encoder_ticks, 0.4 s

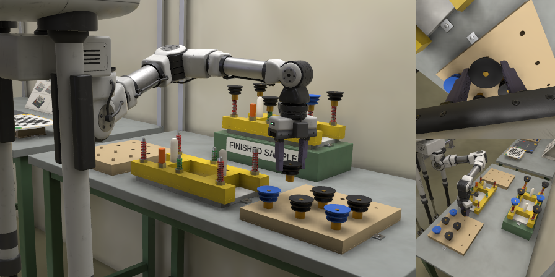R joints -20 106 89 104 74 87 30, 651 -266 82, 0 0 -100, 92 -40 0, 53. Torso joints 616. Base. Camera -397 -976 407, 71 67 -21, 69 -72 2
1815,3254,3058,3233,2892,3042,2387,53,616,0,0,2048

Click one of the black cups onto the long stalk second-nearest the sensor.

1676,3291,2968,3271,2832,3100,2463,43,616,0,0,2048
